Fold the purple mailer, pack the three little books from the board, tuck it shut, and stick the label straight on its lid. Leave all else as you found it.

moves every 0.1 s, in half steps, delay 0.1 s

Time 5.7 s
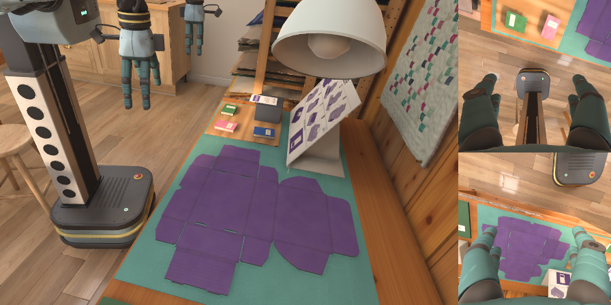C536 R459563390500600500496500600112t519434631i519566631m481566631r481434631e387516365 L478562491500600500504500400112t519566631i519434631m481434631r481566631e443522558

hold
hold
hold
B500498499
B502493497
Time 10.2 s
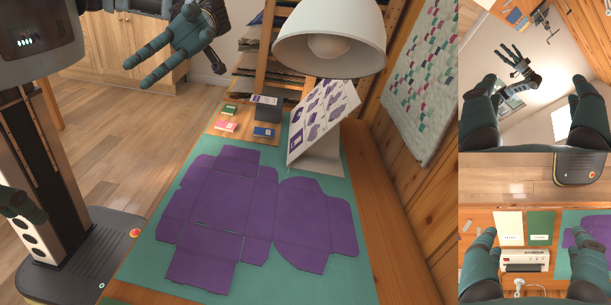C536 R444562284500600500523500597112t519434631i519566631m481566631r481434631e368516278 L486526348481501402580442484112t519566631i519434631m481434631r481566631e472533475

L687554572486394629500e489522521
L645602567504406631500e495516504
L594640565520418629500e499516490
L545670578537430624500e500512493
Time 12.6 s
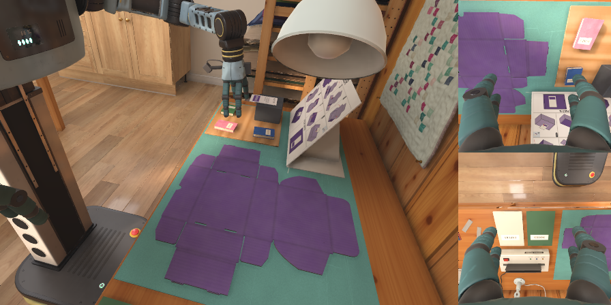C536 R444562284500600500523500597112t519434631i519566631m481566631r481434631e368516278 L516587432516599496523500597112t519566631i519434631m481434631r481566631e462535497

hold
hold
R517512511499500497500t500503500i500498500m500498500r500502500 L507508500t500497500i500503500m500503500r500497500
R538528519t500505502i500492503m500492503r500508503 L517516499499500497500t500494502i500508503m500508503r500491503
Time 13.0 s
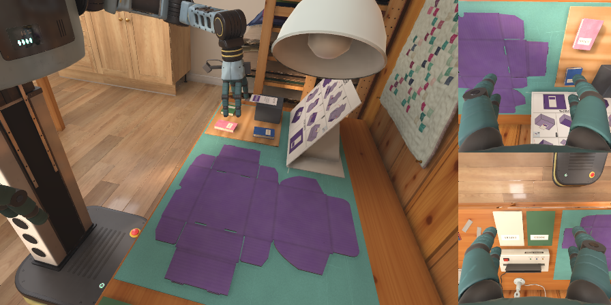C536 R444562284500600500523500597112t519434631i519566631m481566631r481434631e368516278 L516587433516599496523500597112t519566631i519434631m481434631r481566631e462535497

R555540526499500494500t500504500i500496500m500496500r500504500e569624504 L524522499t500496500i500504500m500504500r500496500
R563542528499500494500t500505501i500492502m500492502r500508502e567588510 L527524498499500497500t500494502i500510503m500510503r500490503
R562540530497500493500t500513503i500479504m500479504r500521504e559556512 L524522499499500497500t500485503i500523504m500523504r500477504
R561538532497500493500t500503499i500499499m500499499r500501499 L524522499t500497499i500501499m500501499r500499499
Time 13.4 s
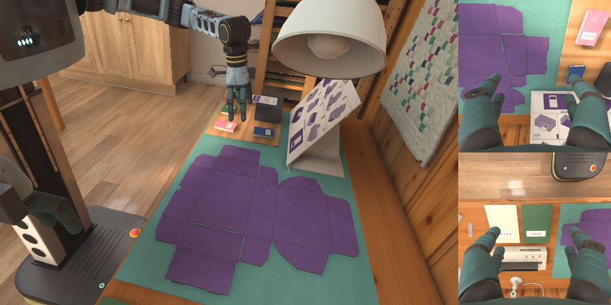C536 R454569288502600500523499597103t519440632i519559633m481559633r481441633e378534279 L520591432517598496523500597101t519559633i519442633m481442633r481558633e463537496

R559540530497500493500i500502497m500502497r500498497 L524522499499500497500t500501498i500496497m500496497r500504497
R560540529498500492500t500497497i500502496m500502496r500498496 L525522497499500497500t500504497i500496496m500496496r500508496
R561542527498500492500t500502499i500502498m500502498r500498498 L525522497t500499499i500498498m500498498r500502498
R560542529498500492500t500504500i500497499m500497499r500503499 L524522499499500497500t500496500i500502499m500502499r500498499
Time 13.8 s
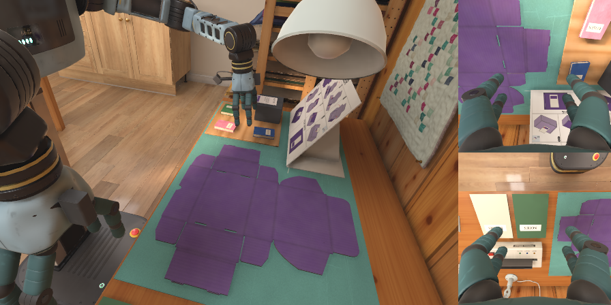C536 R465576293506600499523500597095t519443631i519554632m481554632r481445632e388542281 L524595431518598496523500597095t519556631i519445632m481445632r481556632e464538493

R560540529t500505500i500496500m500496500r500504500 L523522498t500496500i500503500m500503500r500497500
R560540529497500493500t500505500 L524522499499500497500t500496500r500491500
R559540526498500492500t500505500i500495500m500495500r500505500 L525522497499500497500t500496500i500504500m500504500r500496500
R559542526498500492500t500505500i500496500m500496500r500504500 L525522497t500496500i500509500m500509500r500491500
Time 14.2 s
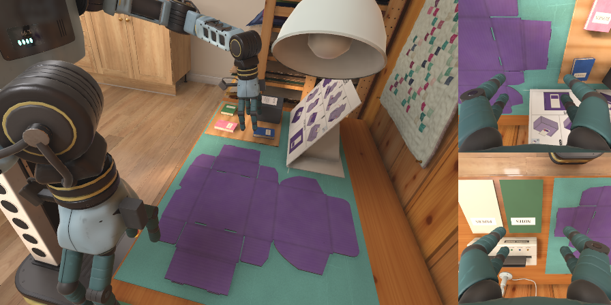C536 R475584297509600498523500597086t519449631i519551631m481551631r481449631e396548285 L529599431519598495523500597088t519552631i519448632m481448632r481551632e465540490

R559542526498500492500t500505500i500496500m500496500r500504500 L525522497499500497500t500496500i500504500m500504500r500496500
R560542529t500505500i500495500m500495500r500505500 L525520497t500496500i500508500m500508500
R560540529498500492500t500505500 L524522499500500496500t500496500i500504500m500504500r500496500
R558542528t500505500i500495500m500495500r500505500 L523522498t500491500
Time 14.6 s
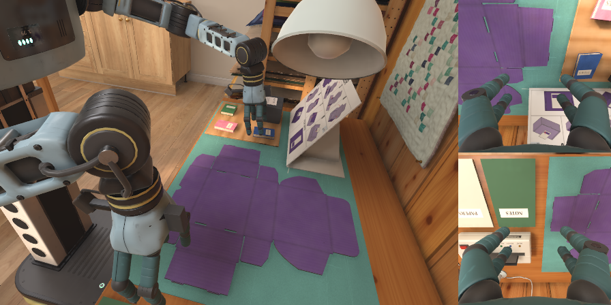C536 R486591301512599497523500597075t519455631i519546631m481546631r481454631e404552290 L534603430520598495523500597076t519547631i519455632m481455632r481546632e467541486

R559540526498500492500t500505500i500495500m500495500r500505500 L523522498t500496500i500504500m500504500r500496500
R559542526498500492500t500505500i500495500m500495500r500505500 L524522496499500497500t500496500r500491500
R561542527498500492500t500505500i500495500m500495500r500505500 L525522497t500495500i500504500m500504500r500496500
R559542526498500492500t500505500i500495500m500495500r500505500 L525522497498498496500i500509500m500509500r500491500
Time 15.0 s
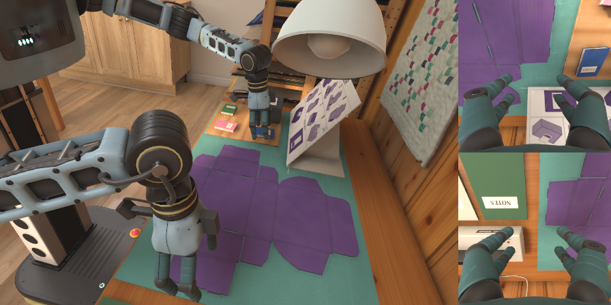C536 R497598306516599496523500597064t519461631i519541631m481541631r481459631e412555296 L538607430522597495523500597066t519541631i519459632m481459632r481540632e468542482

R559542526t500505500i500495500m500495500r500505500 L525522497t500495500i500504500m500504500r500496500
R559540526498500492500t500505500i500495500m500495500r500505500 L525522497t500495500i500509500m500509500r500496500
R559542526t500505500i500495500m500495500r500505500 L524522496499500497500t500495500i500505500m500505500r500495500
R559540526498500492500t500505500i500495500m500495500r500505500 L524520496t500495500i500505500m500505500r500495500
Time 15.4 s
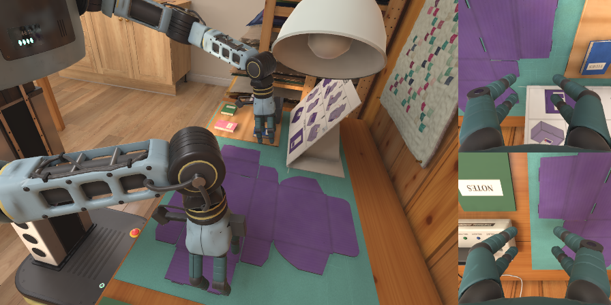C536 R508606311519598495522500597053t519467631i519536631m481536631r481464631e420556304 L543611429523597495523500597053t519534631i519466632m481466632r481535632e469544477

R559542526498502492500t500505500i500495500m500495500r500505500 L524520496499500497500t500495500i500506500m500506500r500495500
R559542526498502492500t500505500i500495500m500495500r500505500 L524520496t500495499i500506499m500506499r500494499
R559542526500500493500t500505500i500495500m500495500r500505500 L525522497499500497500t500495499i500506499m500506499r500494499
R555540526500500493500t500504500i500495500m500495500r500505500 L523520498t500495500i500505500m500505500r500494500
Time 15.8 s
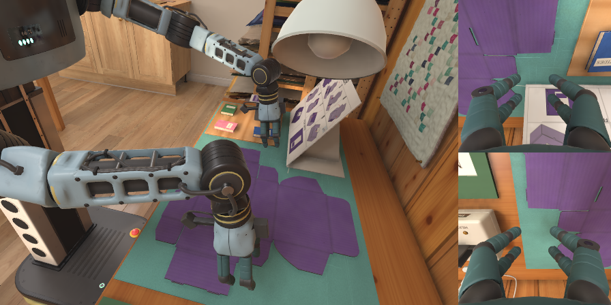C536 R519613315522597494523500597042t519473631i519531631m481531631r481469631e428555313 L548615428524597494523500597040t519528631i519472631m481472631r481529631e469545470

R537526516i500495500m500495500r500505500 L514514500t500494499i500510498m500510498r500490498
Rt500506499i500491498m500491498r500509498 Lt500498500i500502500m500502500r500498500
R502502501t500511497i500483495m500483495r500517495 Lt500491498i500514496m500514496r500486496
Rt500499500i500499500m500499500r500501500 L496496500501500498500t500501501i500497501m500497501r500502501
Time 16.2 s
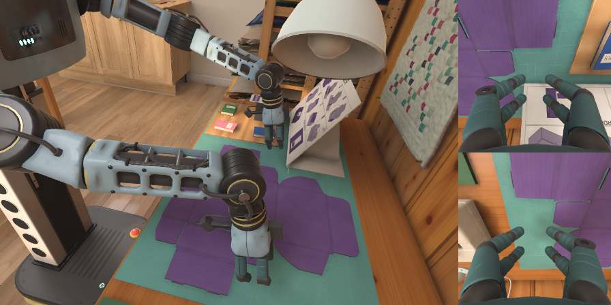C536 R525618318525597494523500597029t519478631i519524631m481524631r481476631e435552323 L551618428524597494523500597029t519523630i519478630m481478630r481522630e470545464

hold
R496504500 L496502500
R492528502 L494528501499500497500
R487554501499502497500 L492554502499502494500
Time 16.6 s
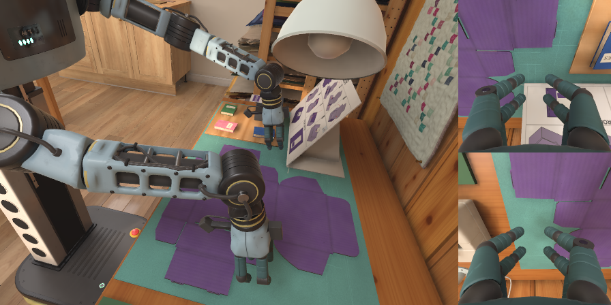C536 R525618318525597494523500597031t519476631i519523631m481523631r481477631e435552323 L551618428525597494523500597031t519524631i519477631m481477631r481523631e470545464

R485568502499502494500 L490568501498502492500
R486564503498502492500 L490564501498502489500
R487552501498500492500 L492552502498500489500
R492538502498500492500 L492540502498500489500
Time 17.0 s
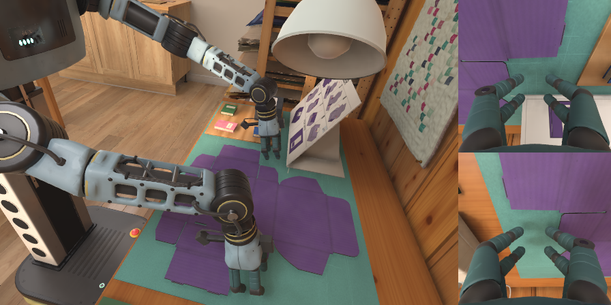C536 R524629318528596493524500597032t519476631i519524631m481524631r481476631e434555325 L550629428529595493524500597032t519524631i519476631m481476631r481523631e468550462

R494526501498500492500 L494526501498500492500
R496520500 L494524501499500494500
R497522501499500497500 L497524501499500497500
hold
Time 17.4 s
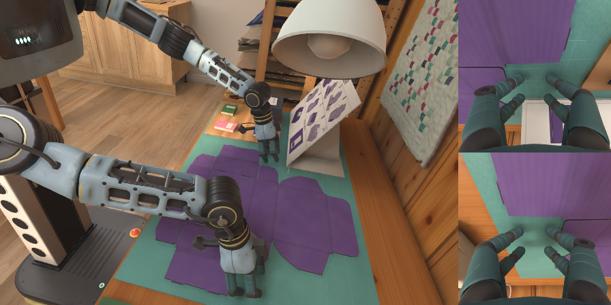C536 R523632318532594492524500597032t518476631i519524631m481524631r481476631e433557325 L550631428534594492524500597032t518525631i519477630m481476631r481523631e467552462

hold
Lt501499500
Rt500501500i500497500m500496499r500504499
R498520499t500505500i500492499m500491498r500509498 Li500498502
R493514500t500508498i500487497m500486496r500514496 L493516503t501498501
R487506501501500503500 L485510505501500503500
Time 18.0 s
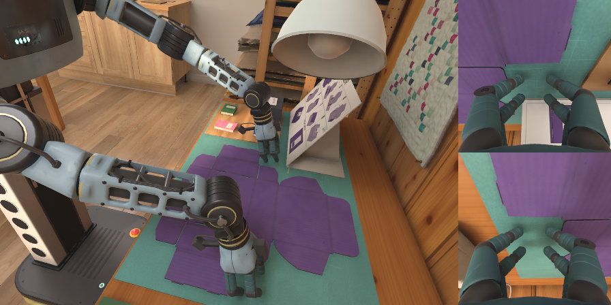C536 R523632318532594492524500597032t518475630i519523630m481521630r481479630e433557326 L550631428534594492524500597032t518525631i519477630m481476631r481523631e467552462

R478504505502500508500t501507499i500492499m500496499r500504499 L477508507502500508500i500497502
R469500508503500514500t501501501i500501501m500503501r500497501 L466508509502500515500
R455500511504500512500t501498502i500505502m500506502r500494502 L452508512504500517500
R442500513t501496502i500507502m500507502r500493502 L440508516i500496501e495500552
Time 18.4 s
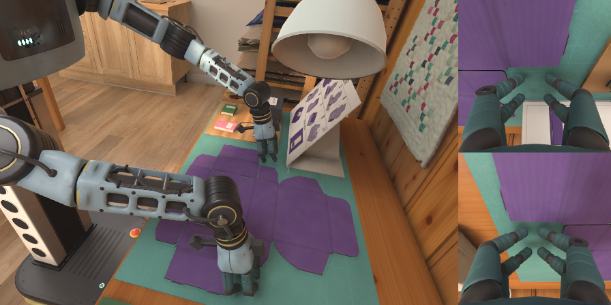C536 R521632319528596493524500597014t518483629i519513628m481512628r481488628e431559323 L548631428531595493524500597030t518523631i519477631m481476631r481523631e467552466

R431500515t500496501i500506501m500506501r500494501 L429506519503500507500
R422500519t500493502i500509502m500508502r500492502 L421506520t501501500
R417502518t500493501i500508501 L415506522
R416502520i500507501 L415506522t500502500
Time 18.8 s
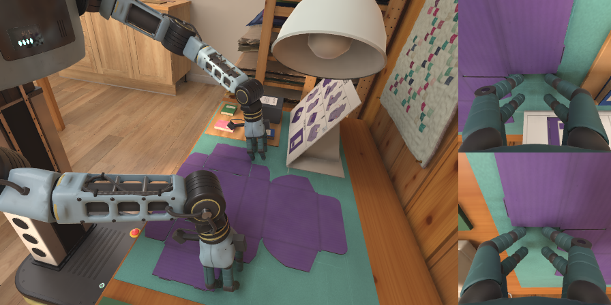C536 R510632321526596494524500597025t518479630i519519630m481520630r481480630e421565315 L537631431526596494524500597031t519523631i519476631m481476631r481523631e465552478

R417504518t501496500e439514458 L415506522
R422504519e444508462 L421506520
R430504517t501499501 L429506519
R439504513 L440506516i500499501
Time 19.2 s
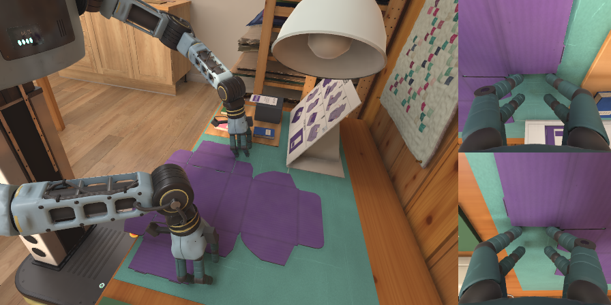C536 R497632324526596494524500597036t519473631i519525631m481524631r481476631e410568307 L524631434526596494524500597033t519524631i519475631m481476631r481524631e460552490

R456504510t500501501i500501501 L455506511
R470504507t500501500i500500501 L469506508
R482504503t500501500 L482506505
R492500502500498500500t500501500i500499500 L490498501t500502500i500497500m500498500r500502500
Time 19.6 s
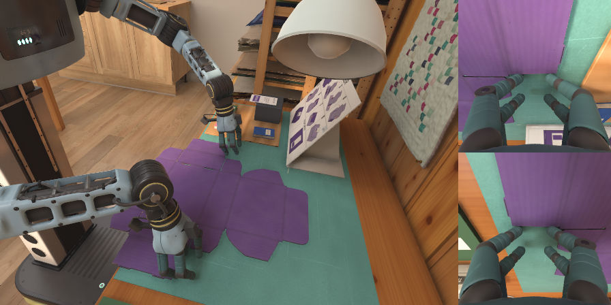C536 R489632326526596494523500597036t519474632i519526631m481524631r481476631e404569303 L516631436526596493524500597033t519524631i519475632m481476631r481524631e457551496

R503476499499486494500t500502500i500499500 L500470493
R515448498499472487500i500498500 L504438483500502500500t500504500i500495500m500497500r500503500
R527432496499462480500 L489430462498514496500t500502500i500497500
R531434496501458477500m500499500r500501500 L462448445495528490500t500502500m500498500r500503500
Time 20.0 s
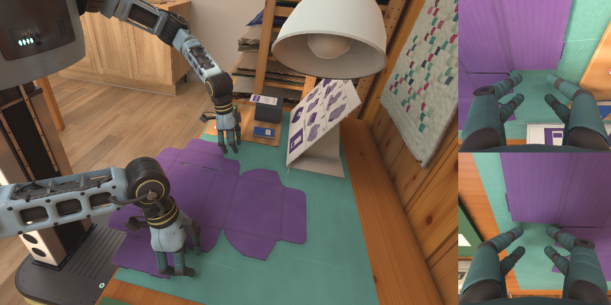C536 R489628326529596495517500599033t519476632i519525632m481524631r481476631e402567301 L515627435525597494524500597037t519526631i519473632m481474631r481525631e457550496

R531446496502458475500 L432472428492546483500
R531456496505460477500t500501500i500499500 L413484421488558478500t500501500m500498500r500502500
R529466495507462478500 L401490418485566476500
R528470494511464479500t500502499i500497499m500498499r500502499 L395494419482570476500t500502500i500498500m500497500r500503500
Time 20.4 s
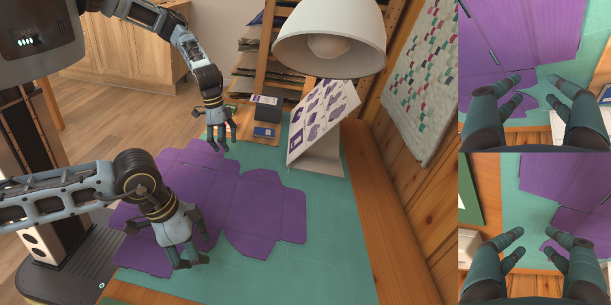C536 R495618326542591504492499600031t519476632i519524632m481523631r481477631e401563297 L507620424531594484545501589041t519528631i519471631m481472631r481528631e456549499

R529472492515464476500i500498500m500498500r500502500 L396498424482570476500e483502520
R531474492519462474500t500501500m500499500r500501500 L402500430479570477500t500504500i500496500m500496500r500504500
R534476491522460474500t500505499i500492498m500492498r500508498 L412506441475566479500
R535480489524460473500t500504500i500496500m500496500r500504500 L420514451470564483500t500505500i500495500m500495500r500505500
